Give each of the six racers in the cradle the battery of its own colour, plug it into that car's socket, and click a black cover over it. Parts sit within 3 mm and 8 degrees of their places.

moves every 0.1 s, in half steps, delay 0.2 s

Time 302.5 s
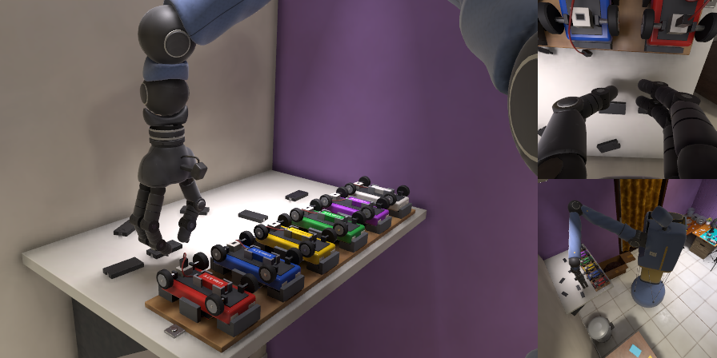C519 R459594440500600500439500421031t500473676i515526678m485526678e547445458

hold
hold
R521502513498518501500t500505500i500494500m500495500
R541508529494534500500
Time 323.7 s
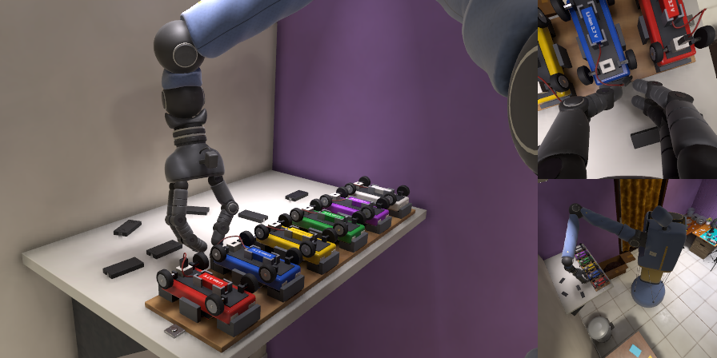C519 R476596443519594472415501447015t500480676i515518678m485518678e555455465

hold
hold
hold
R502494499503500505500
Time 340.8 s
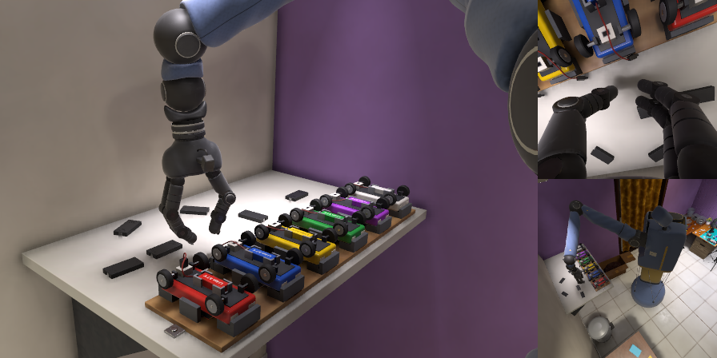C519 R472594455508600497418505443030t500473677i515526678m485525678e558448462

R508494515503462511500
R506496508502476507500
R503498503501488502500
R502496501
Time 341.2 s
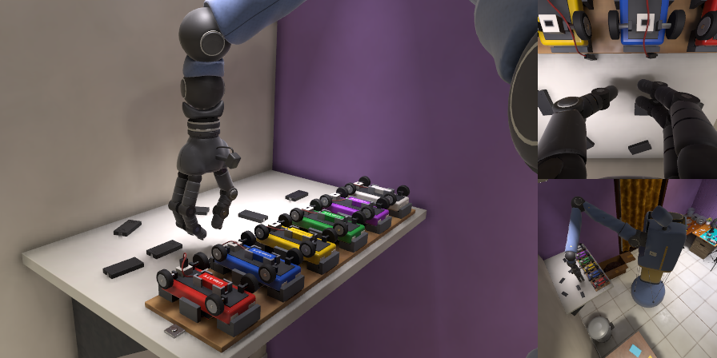C519 R473594458500600499438499421030t500473677i515526678m485525678e564444461

hold
hold
R491496483
R477498466e474512504
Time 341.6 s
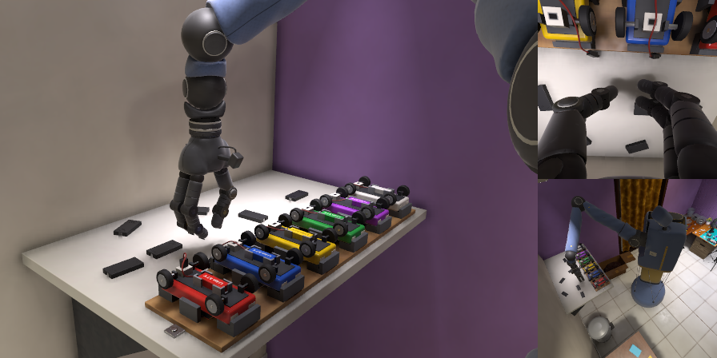C519 R473594459500600500439500421030t500473677i515526678m485525678e564444460

R465498452
R457498443
R456498439
R461498444
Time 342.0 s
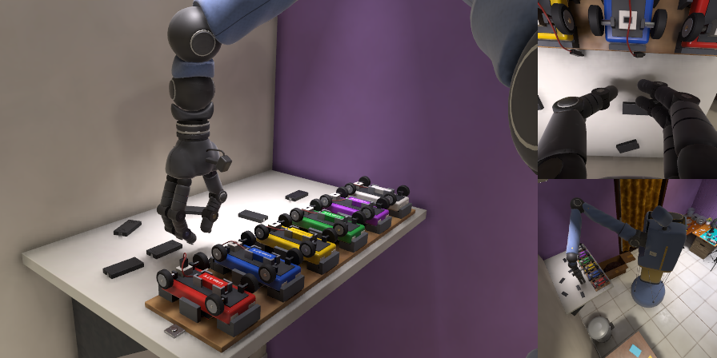C519 R465594448500600500439500421030t500473677i515526678m485525678e557446461

R470496455
R478496468
R489496482
hold
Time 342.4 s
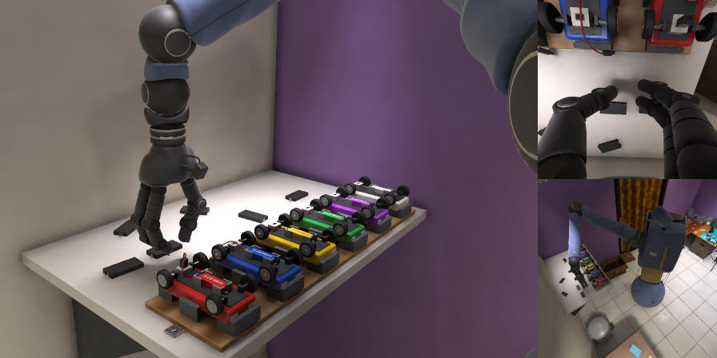C519 R459594441500600500438500421030t500473677i515526678m485525678e549449461

hold
hold
R520502504497504503500t500502500i500498500m500499500e524508509
R539510510492508506500t500505499i500496499m500497499e552510514
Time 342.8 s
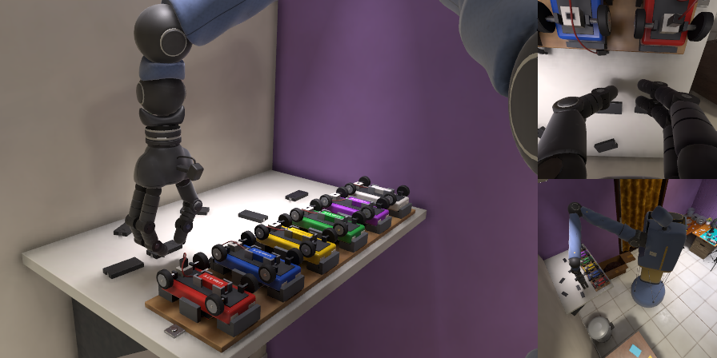C519 R459594440500600500438500421030t500473677i515526678m485525678e549449461

R554512516489510507500t500501500i500499500m500499500e564500509
R560514516489510507500t500501500i500499500m500499500e567498506
R555516511492510506500e560502508
R547518504494508505500e546506508
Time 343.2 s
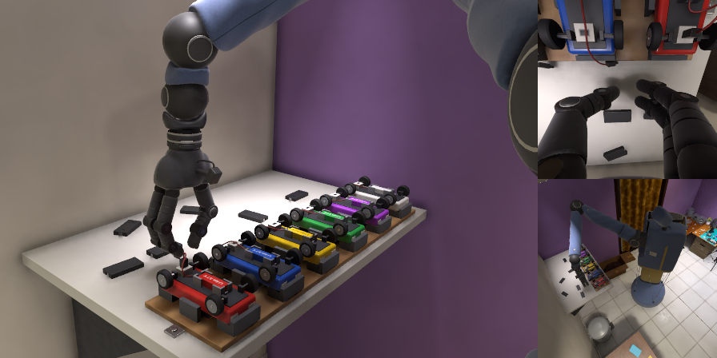C519 R469598443494600492433491426026t500475676i515523678m485524678e562448462

R536516498497504503500e526506504
R523514492498502501500e511506503
R513508491
hold
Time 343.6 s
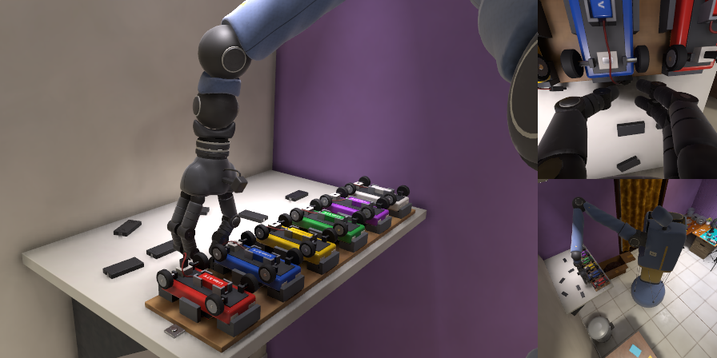C519 R475601443492599490431487429026t500475676i515523678m485524678e569449463

hold
hold
R503498497
R504502495
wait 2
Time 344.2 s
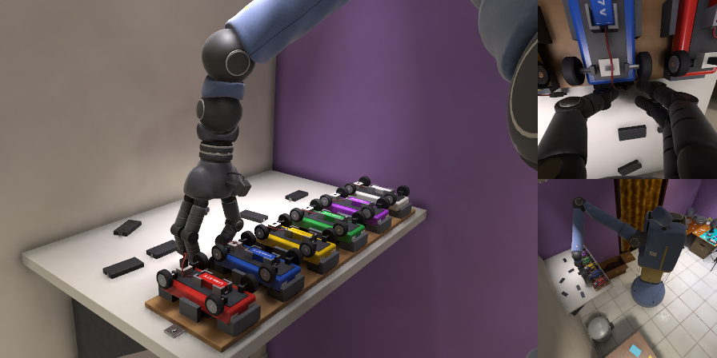C519 R476602442492599490431487429026t500475676i515523678m485524678e569449463

hold
R501498496505500497500i500499500
R501496496508500494500t500504499i500497499m500498499
R501496496507500496500t500507498i500495499m500495499
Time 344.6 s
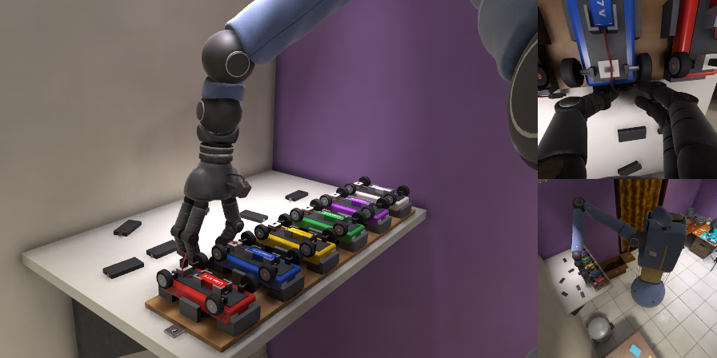C519 R476602442493599491431489428025t500475676i515523678m485524678e568449463

Rt500507498i500494499m500494499
Rt500506498i500495499m500495499
R501496498500500500500t500504499i500496499m500496499
Rt500496502i500503501m500502501
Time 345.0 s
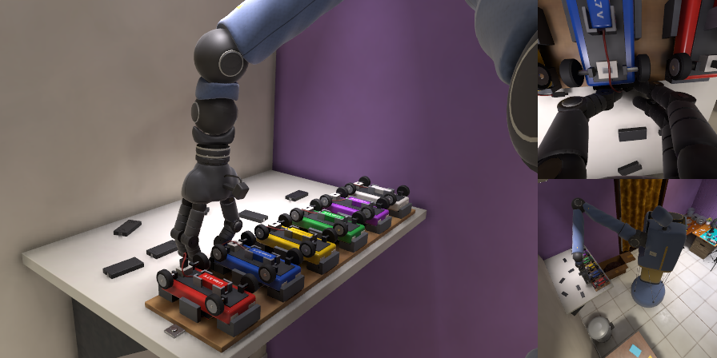C519 R476602442495600494431493428013t500483674i515518677m485518677e566449463

Rt500494503
Rt500493503i500504502
Rt500497501i500502501
R501496496503500497500t500501500i500499500
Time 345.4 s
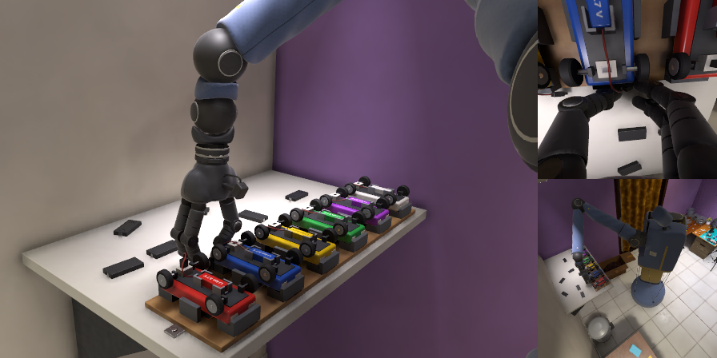C519 R476602442495600494431493428020t500478677i515520678m485520677e566449463

R500494494514500490500t500506498i500496498m500498499
R498494493516500488500t500508497i500494498m500496499
R498496493511500493500t500508497i500494498m500495499
Rm500496499
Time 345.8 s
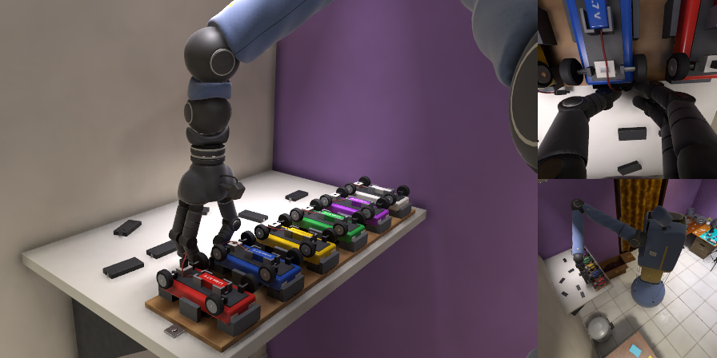C519 R476602441501600501431501428014t500482676i515518677m485519677e559449463

Rt500501500i500499500m500499500
hold
R501496496503500497500i500499500m500500501e488518507
R499496491512498489500t500501500i500498500m500499500e465536512
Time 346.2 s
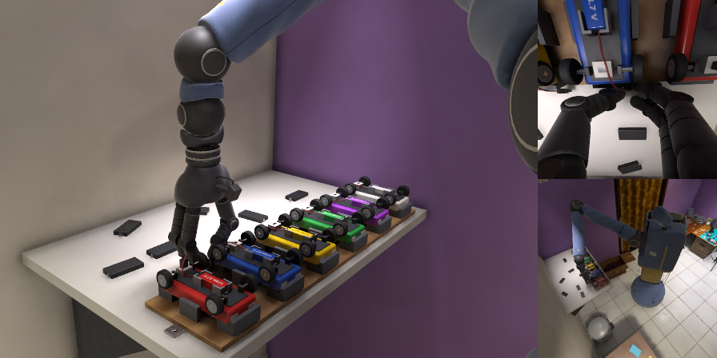C519 R476602441502600503431503428008t500485674i515516677m485516677e558449462

R499496491514496488500t500502500m500498500e460544515
Rt500504499i500497499m500497499
Ri500497499m500497499
Rt500495502i500502501m500502501
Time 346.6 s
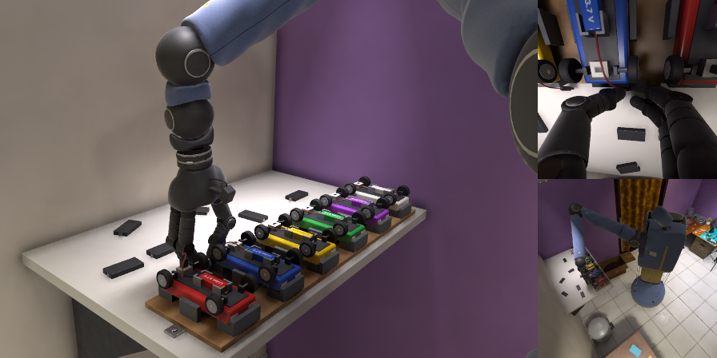C519 R475602441508599510433513427005t500487674i515514677m485515677e552454464

Rt500493503i500503502
Rt500492504
Rt500494502
Ri500500499
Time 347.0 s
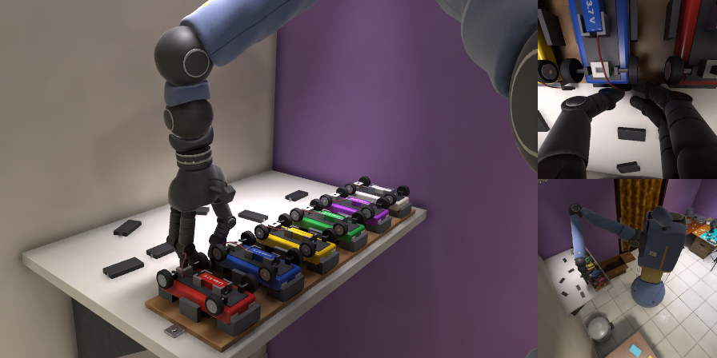C519 R476601441508599510433513427012t500482677i515517678m485516677e552454464

Ri500500499
Rt500499500
Rt500501500
hold
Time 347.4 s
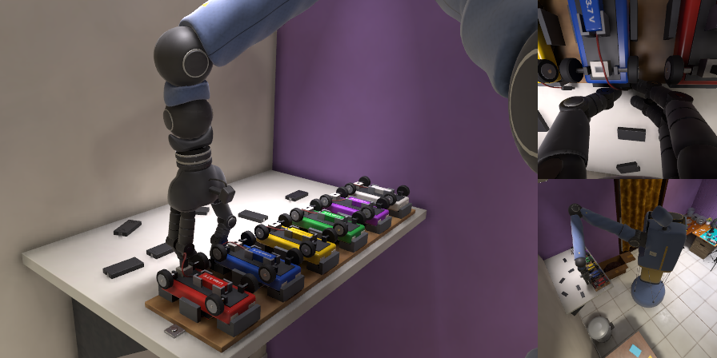C519 R476601441508599510433513427015t500479677i515517678m485516678e552454464

hold
R502498499489494507500t500501500e529492500
R502498501480490517500t500502499e556478496
R505498504475490522500e567470493
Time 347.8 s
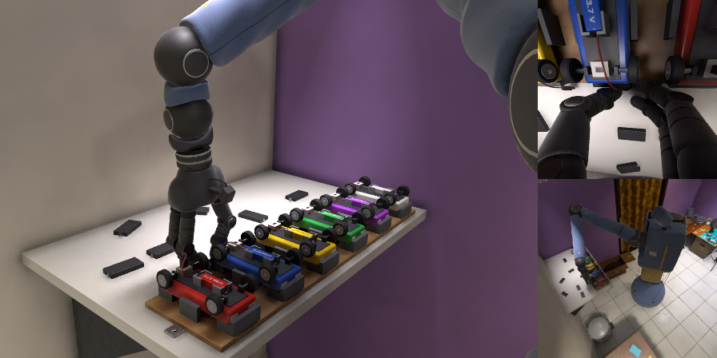C519 R476602441504600505434507425014t500480677i515517678m485516678e554453464

R505498504475490522500
R504498501483494516500
hold
R501498498
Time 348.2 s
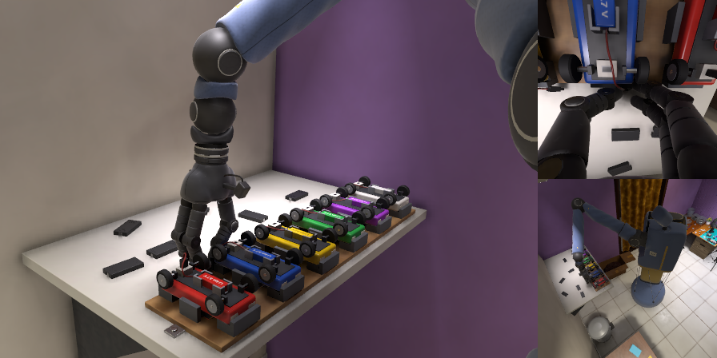C519 R476602441493599491439489422012t500482677i515517678m485516678e567449463

hold
hold
hold
hold
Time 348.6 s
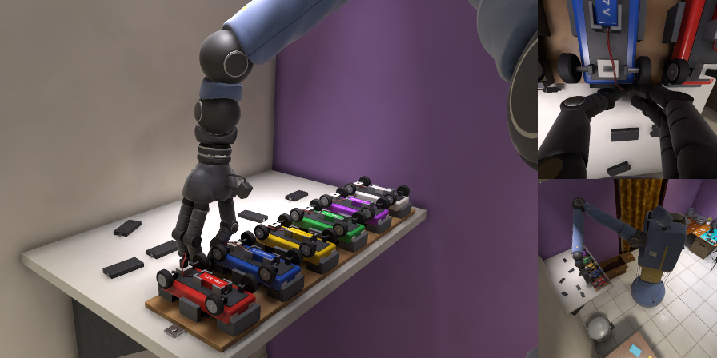C519 R476602441492599491439488422012t500482677i515517678m485516678e568449463

R504496499
hold
hold
hold
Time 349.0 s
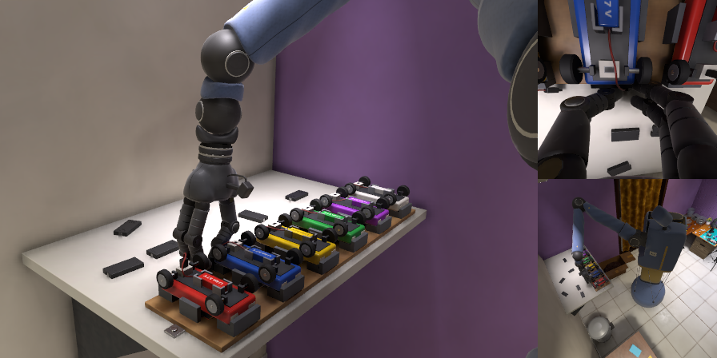C519 R476602441492599491439488422012t500482677i515517678m485516678e568449463

R502498501489498509500
R504500501477496520500
R505498504472494525500
R506498502475496522500
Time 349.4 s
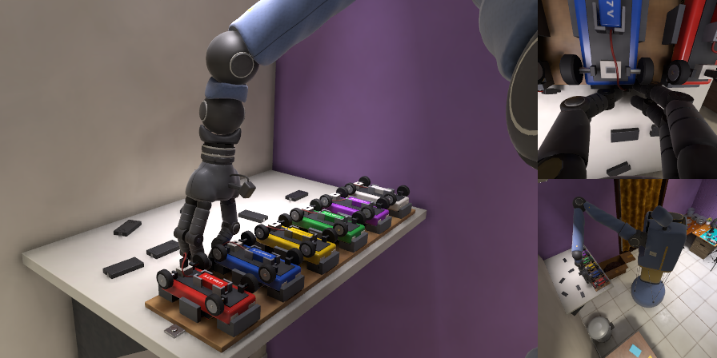C519 R476603441486597483441478422012t500482677i515517678m485516678e575449464

R504498501485498514500
hold
hold
hold
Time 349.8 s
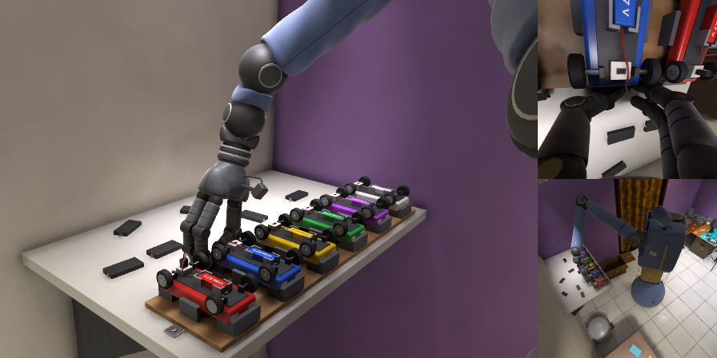C519 R476603441477593471446463425012t500482677i515517678m485516678e582451464

R501498496498500501500t500503500i500498500m500498500
R500500494t500505500i500496500m500496500
R499500496498498501500
Rt500505500i500496500m500496500
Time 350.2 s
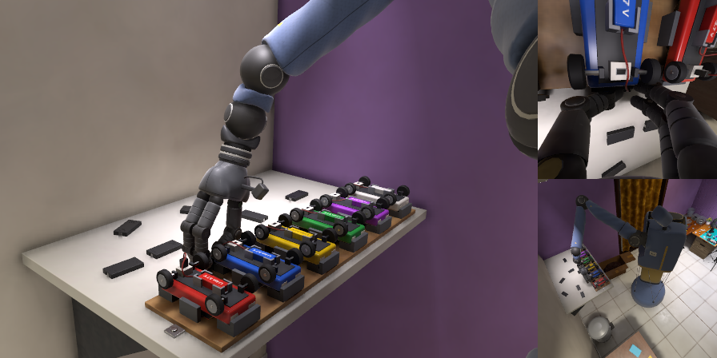C519 R476603440476592470446462425009t500484677i515516678m485515678e583451464

Rt500499500i500501500m500496500
Rm500496501
R501494498m500496501
R501492498t500504498i500497499m500499499
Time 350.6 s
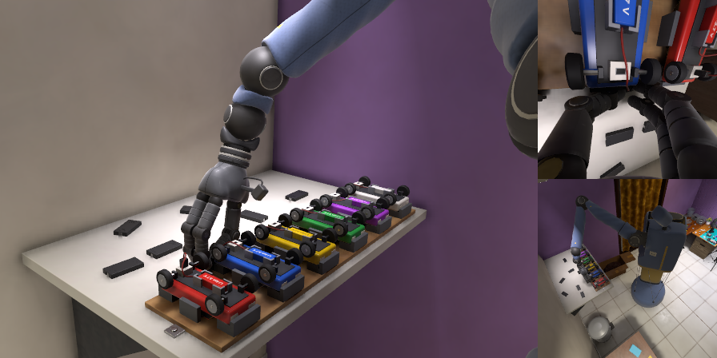C519 R476603440476592469447461425006t500484677i515516678m485510678e583452464

R501486498t500512495i500491497m500494496
R501484498t500518492i500486495m500490494
R502488499t500518492i500484494m500489495
R502494499t500514494i500483493
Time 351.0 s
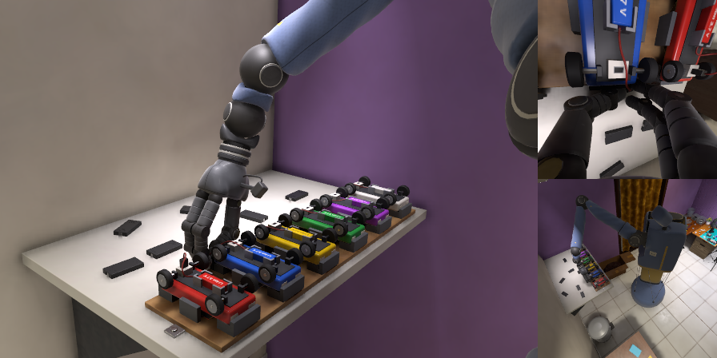C519 R475601440476592469447461425000t500491674i515516678m485504675e583451464

Rt500512495i500481492
hold
hold
hold
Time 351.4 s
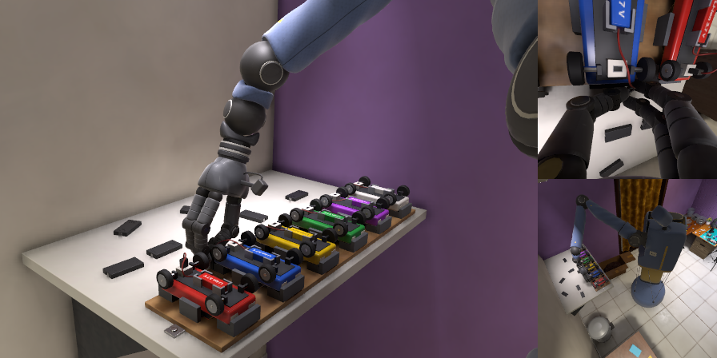C519 R476601440476592469447461425000t500491674i515516678m485503675e583450464

R502474501503506497500
R503454503505512491500e498470485
R508446502508520486500
R513450504510528480500
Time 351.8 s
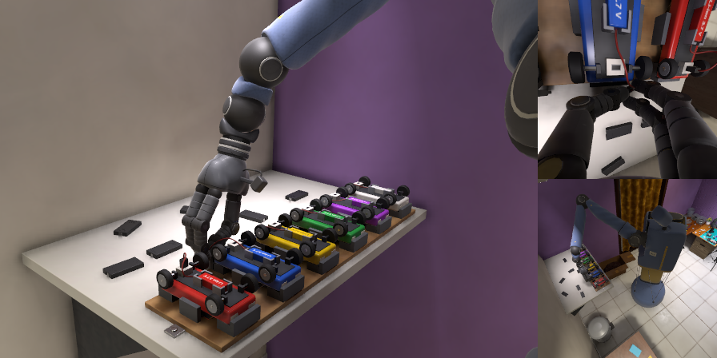C519 R476597441478593471443464427000t500491674i515516678m485503675e584447462

R516454503513530479500
R515456505513530479500
R518470503512532481500
R520484504509534484500
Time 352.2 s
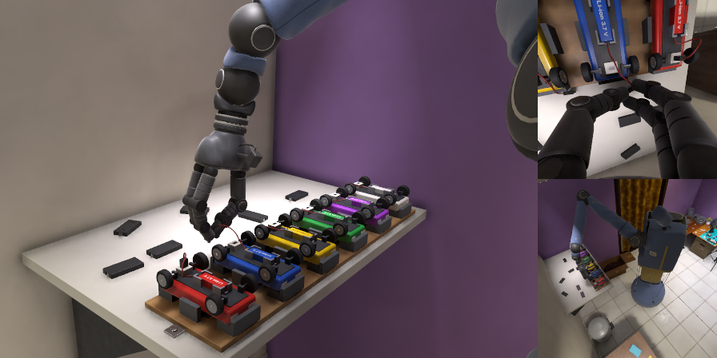C519 R479587443487598483424479439000t500491674i515516678m485503675e582438457

R522496503506534487500i500480491
R523504501505534491500e488498498
R516512501504528493500e486506504
R508518500504518495500
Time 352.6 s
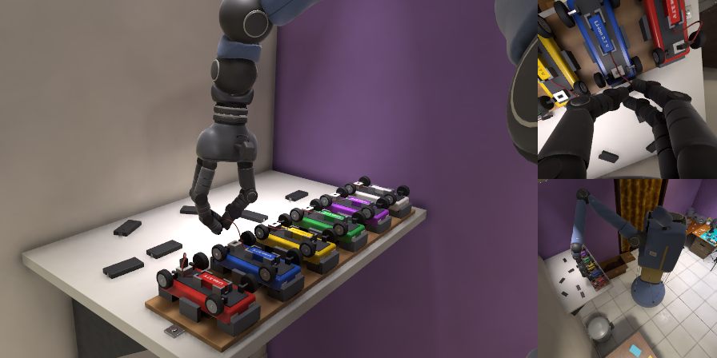C519 R483586444493599491409490459000t500491674i515515678m485503675e580436456

R504514501
hold
R502496499500502500500
hold
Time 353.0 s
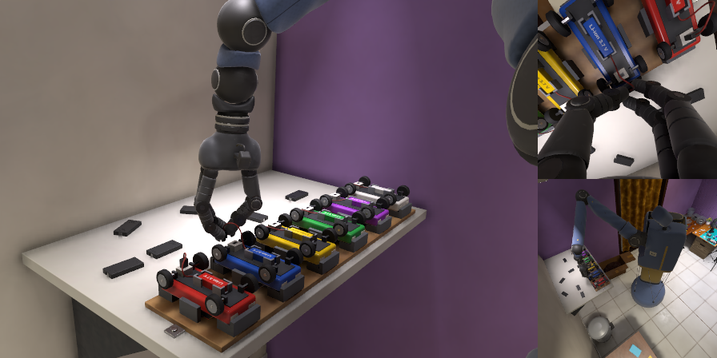C519 R484589445495600493406493467000t500491675i515515678m485503675e578437457

hold
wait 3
R501496498
hold
Rt500511495i500479490
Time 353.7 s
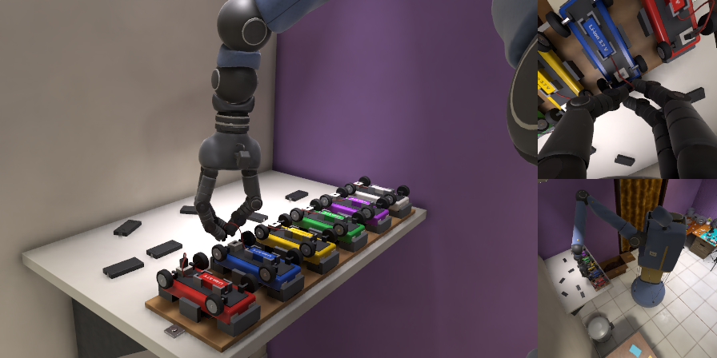C519 R484589444495600493406493467000t500491674i515515678m485503675e578437457

hold
hold
R503498497
R507500496502500501500
R510500495
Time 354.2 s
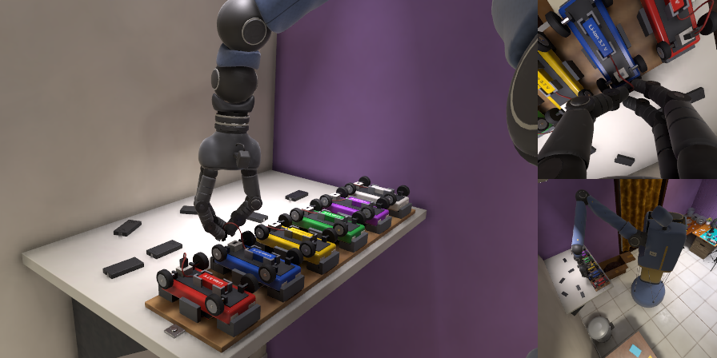C519 R484589444495600493406493467000t500491675i515515678m485502675e578437457

R511498493
R511498491
R511498491
R511498491
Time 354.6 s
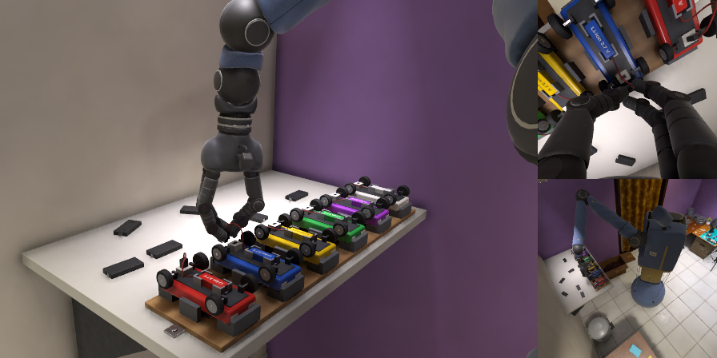C519 R486590444495600494406493467000t500491675i515515678m485502675e579437456

R511496491
R511496491
R509494492
R506490495
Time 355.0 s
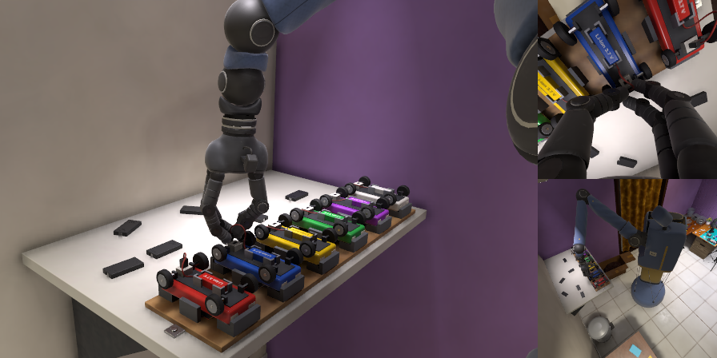C519 R488590442495600494406493467000t500491675i515515678m485502675e580436456

R503486497
R503484497
R503484497
R503488497
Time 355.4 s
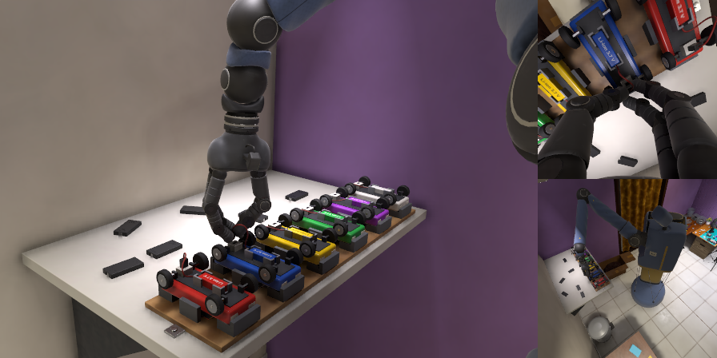C519 R488588442494600494406493467000t500491675i515515678m485502675e581435455

Rt500511496i500478490
hold
hold
R515496486
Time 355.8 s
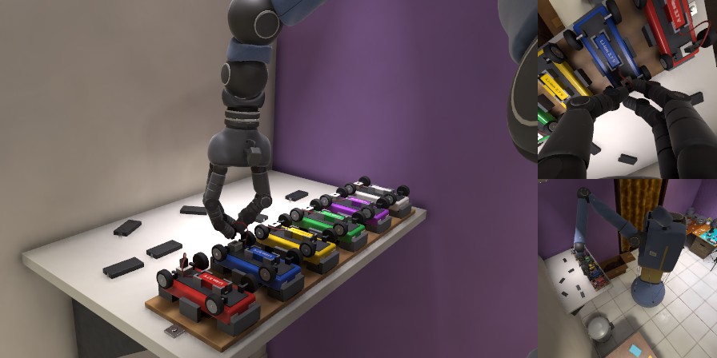C519 R489586441495600494406493467000t500491675i515515678m485502675e582434454

R529496473500498500500
R527504475
R517514484
R508514494
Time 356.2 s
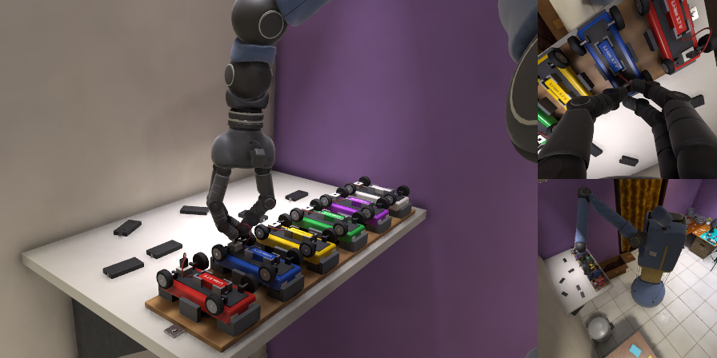C519 R493587438495600494406493466000t500490676i515514678m485502675e584433454

hold
hold
hold
hold
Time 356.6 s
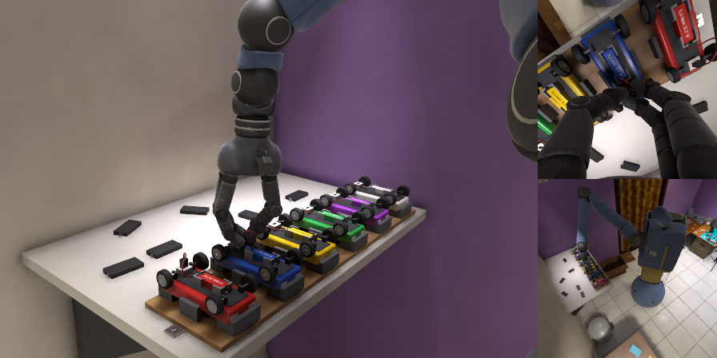C519 R493589437495600493406493466000t500490676i515514678m485502675e584434454

R501498498
R499500502500502500500
R499502504
R498500506
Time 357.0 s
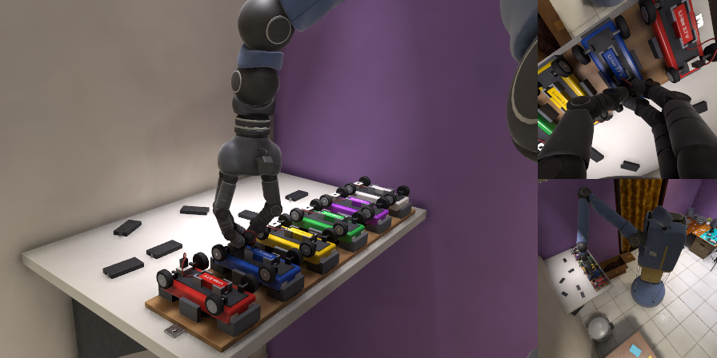C519 R493589437495600493406493467000t500490676i515514678m485502675e583435455

R494498505
R493496504
R492496506
R492496506
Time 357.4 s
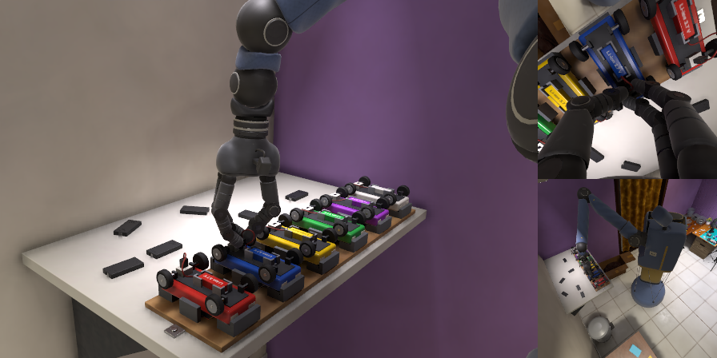C519 R492590439495600493406493467000t500490676i515514678m485502675e583435455

R495494503
R498490501499500502500
R501488502497500503500
R504486501494500506500
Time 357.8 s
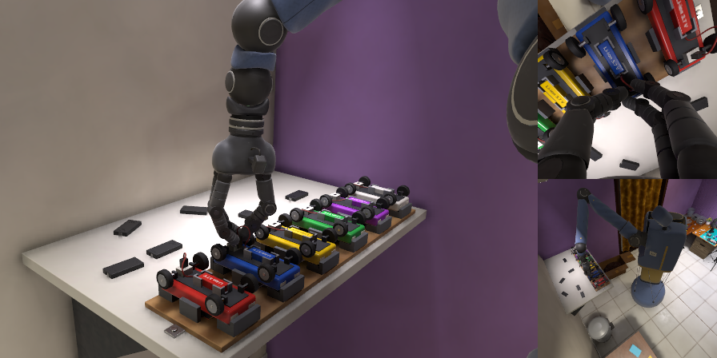C519 R491589440495600493406493467000t500490676i515514678m485502675e582436455

R504486501494500506500
hold
hold
hold
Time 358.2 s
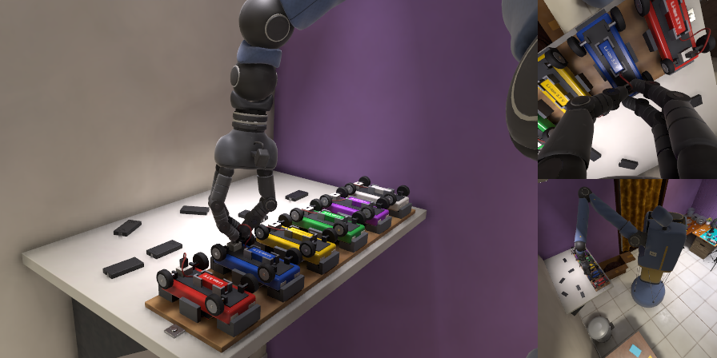C519 R491587440491599489406488467000t500490676i515514678m485502675e587435454

hold
R501498498t500516493i500476488m500491496
R499502498t500526486i500469482m500484491
R497508497500502500500t500527485i500468482m500483491
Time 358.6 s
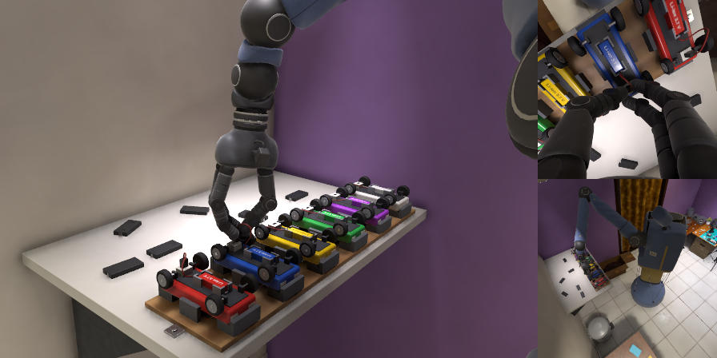C519 R491587440491599489406488467000t500490676i515514678m485502674e587435455

R499510498i500467481m500484491
R501508498
hold
hold
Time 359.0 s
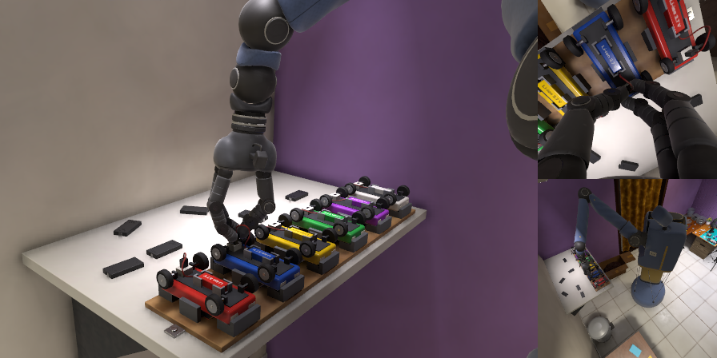C519 R490588440491599489406488468000t500491675i515514678m485499674e586437456

hold
R501500498500498500500
R500496500
R498498501
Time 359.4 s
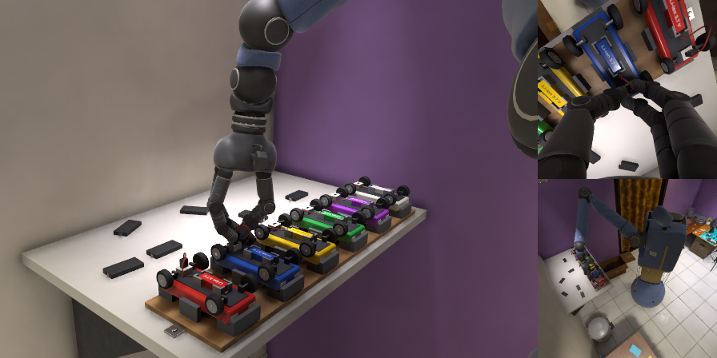C519 R490588440491599489406488468000t500491675i515514677m485499674e586437456

R495498503500500500500
R495498503
R495498503
R495498503
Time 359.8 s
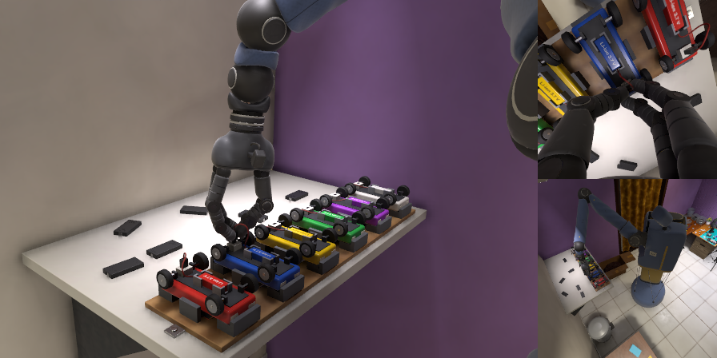C519 R489588441492599489406488468000t500491675i515514677m485499674e585437456

R495498503
hold
hold
R507500498
